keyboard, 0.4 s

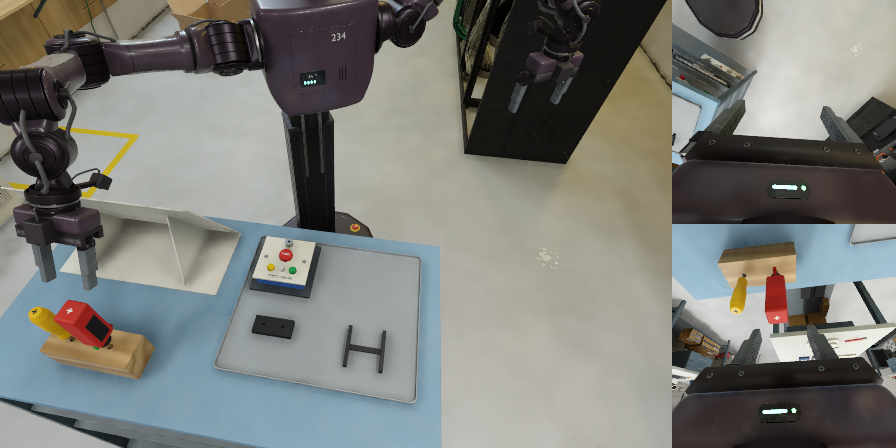R -443 535 324, -10 86 -50, 98 0 -19, 66. L 482 529 811, 0 100 0, 95 0 30, 110. Base. Camera 822, 0 78 63, 100 1 0

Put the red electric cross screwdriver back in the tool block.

R> d5 r5 w10
